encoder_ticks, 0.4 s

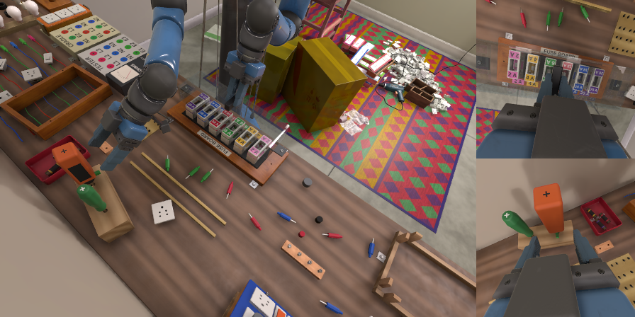R joints -14 35 61 -44 -71 64, 742 -205 1020, 54 -54 -65, -71 -71 0, 68. L joints -18 6 118 3 -105 -8, 489 68 1029, 30 -16 -94, -47 -88 0, 18. Torso joints 782. Base. Camera 1002 107 1529, -53 1 -85, -16 98 11
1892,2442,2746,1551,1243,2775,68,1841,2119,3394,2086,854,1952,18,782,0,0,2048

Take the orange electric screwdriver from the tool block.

1892,2443,2744,1550,1241,2778,68,1822,2085,3341,2081,939,1953,0,782,0,0,2048
